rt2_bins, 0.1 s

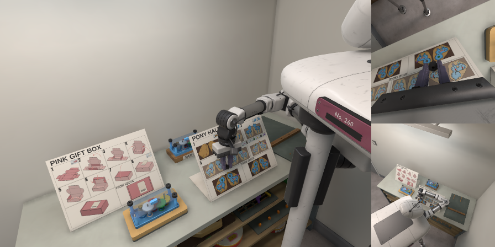R 426 293 142, 0 0 -100, -34 94 0, 21. Base. Camera -270 436 730, 89 2 -46, -3 -100 -9

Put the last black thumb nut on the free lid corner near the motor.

0 119 150 128 128 128 141 255 128 128 128
